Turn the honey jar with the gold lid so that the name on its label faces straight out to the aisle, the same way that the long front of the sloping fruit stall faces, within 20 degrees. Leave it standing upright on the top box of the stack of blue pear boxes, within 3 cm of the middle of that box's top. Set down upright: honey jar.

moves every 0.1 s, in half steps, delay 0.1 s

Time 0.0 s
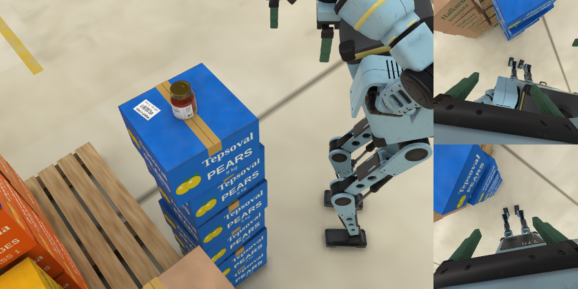C552 R521702519500600500512501599110e542680587 L543680457500600501513499599110e588664407

hold
L485506501500496500500
L465512502501488502500
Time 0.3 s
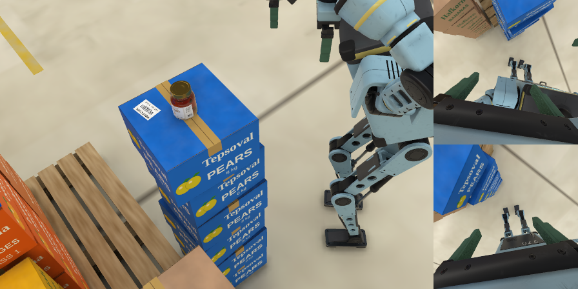C552 R521702519500600500512501599110e542680587 L543680457500600501512499599110e589664407

L437522504503480503500
L416530507503472503500
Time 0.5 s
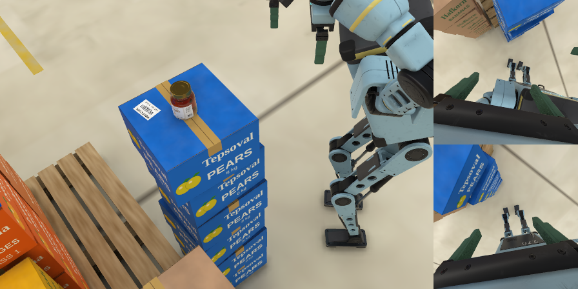C552 R521702519500600500512500599110e542680587 L538682457499600501507499600110e587664408

L406534506503468505500
L404534506503468505500e446502512
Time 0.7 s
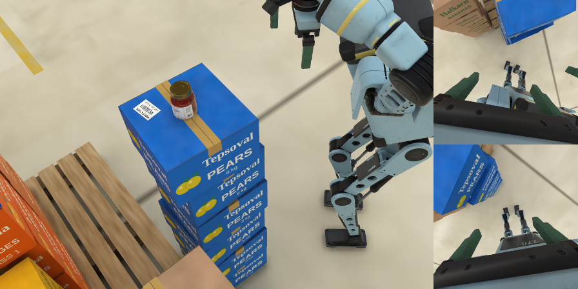C552 R521702519500600500512500599110e542680587 L528686458498600502495498600110e583663409

L404534506505468505500e438508508
L402534505507468506500e433514507
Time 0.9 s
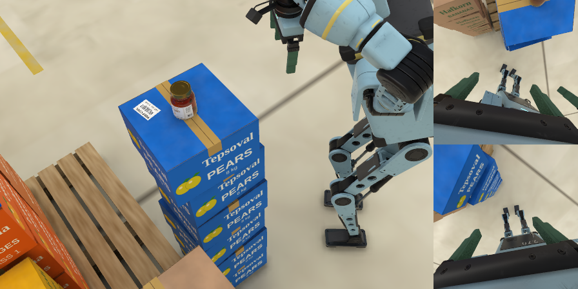C552 R521702519500600500512500599110e542680587 L518690459497600503483497599110e577663411

L402534505505468505500e436514511
L404534506505468505500e433518513
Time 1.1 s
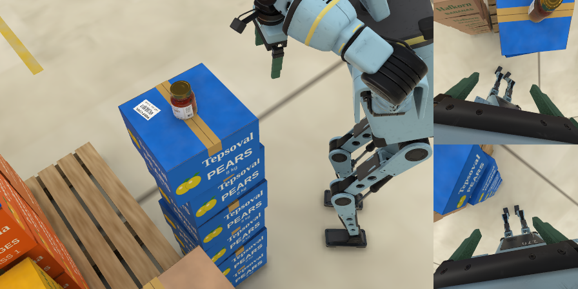C552 R521702519500600500512500599110e542680587 L507693459494600505472494596110e570664412

L404534508505468505500e432522510
L402534505507470506500e433524515
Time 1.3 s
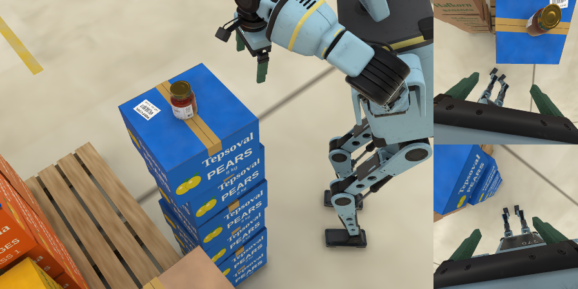C552 R521702519500600500512500599110e542680587 L497697460492600505460492591110e563666414

L402534505507470504500e434526519
L404534506507468504500e433530523
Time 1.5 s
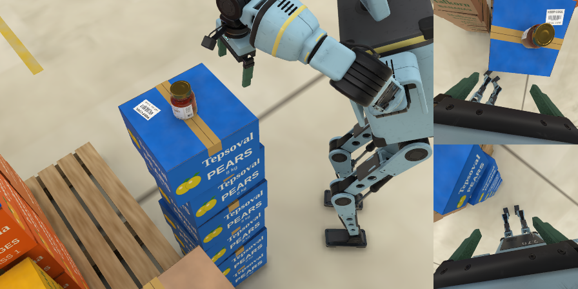C552 R521702519500600500512500599110e542679587 L486701460490599507450489586110e555668415

L404532508507468504500e434534525
L404536508507468504500e435534532
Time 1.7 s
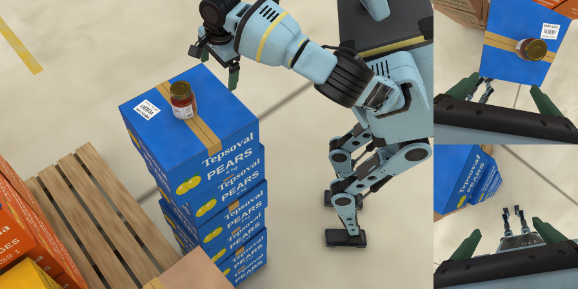C552 R521702519500600500512500599110e542679587 L476705461489599508440487579110e548671418

L414530506507472504500e438538528
L431522504505478503500e442548517
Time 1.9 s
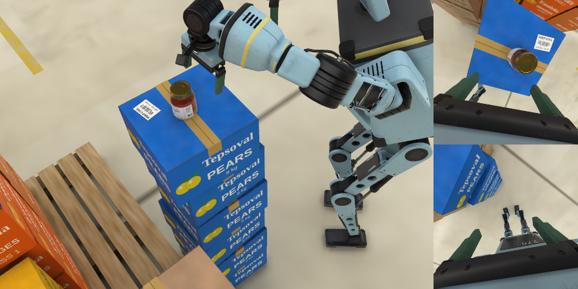C552 R521702519500600500512500599110e542680587 L466709462487599509432485571110e540675422

L459514500503486503500e459540507
L484506500
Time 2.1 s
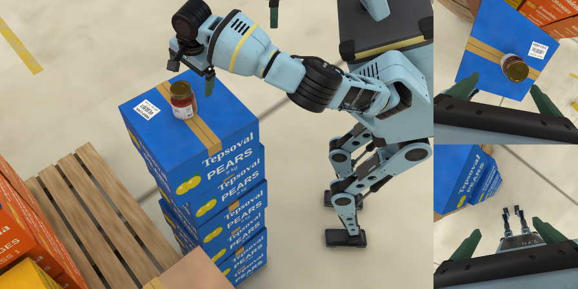C552 R521702519500600500512500599110e542679587 L459711462486598510427483566110e534680424

hold
hold
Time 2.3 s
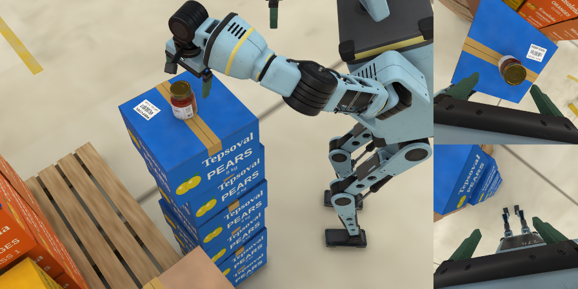C552 R521702519500600500512500599110e541680587 L458711462485598510426482565110e532683424

L498500501500498500500
L480512507501490502500e479524503
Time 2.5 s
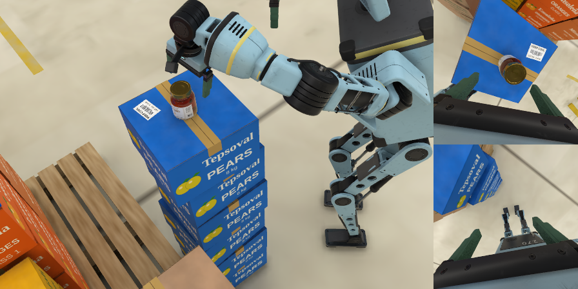C552 R521702519500600500512501599110e542680587 L458711462485598510426482565110e532683424

L464526514505482503500e460550505
L464550512505480497500e462554505
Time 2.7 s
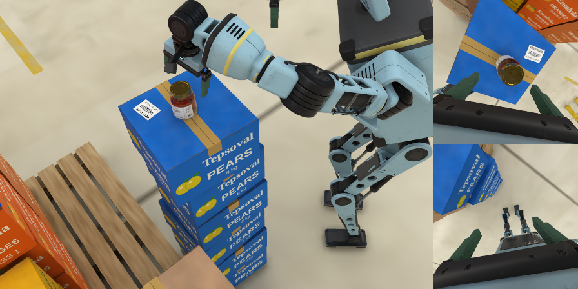C552 R521702519500600500512500599110e542679587 L456713463483598510423481561110e530684425

L478568507500482492500e470546503
L488572505496488491500e477536503
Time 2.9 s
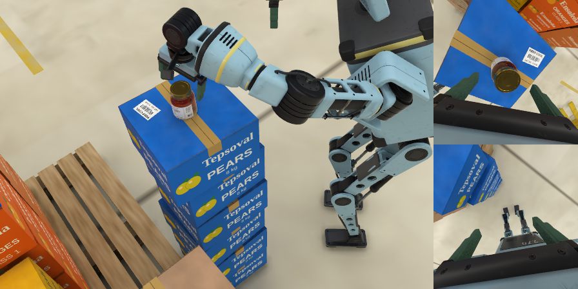C552 R521702519500600500512500599110e541680587 L452719464484598510418482555110e526690425

L493568504494494490480e481536504
L495552503496498493500e481534504
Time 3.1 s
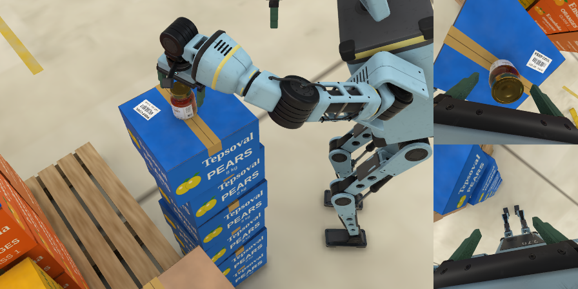C552 R521702519500600500512500599110e542679587 L451727465488599508416486552110e523695426

L498538501497498495500e483528502
L498518500499500498500e491514502
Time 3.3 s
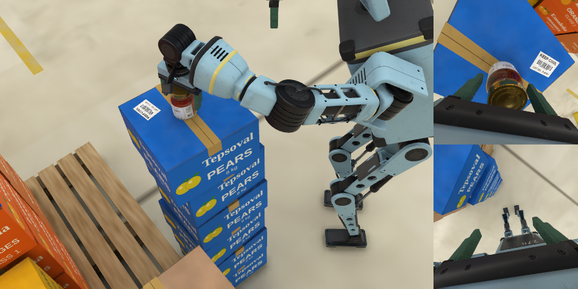C552 R521702519500600500512500599110e541680587 L451732465490599506415489552090e521698426

L500504500e496508501
L502500500500500500500e498504500
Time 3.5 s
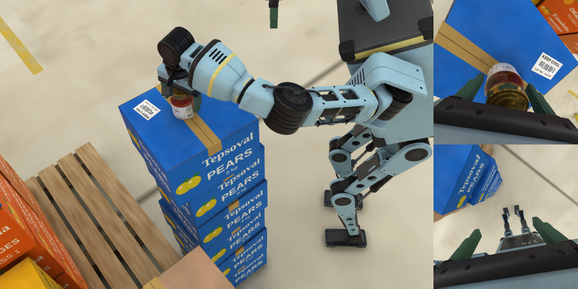C552 R521702519500600500512500599110e542680587 L450734465491599505415489552090e520700426

L500502500500500500468
hold
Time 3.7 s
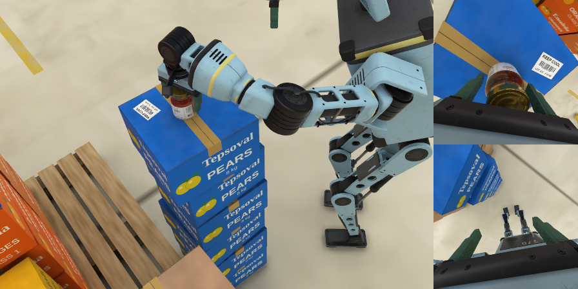C552 R521702519500600500512500599110e541680587 L451734465491599505415490552089e520701426

hold
hold
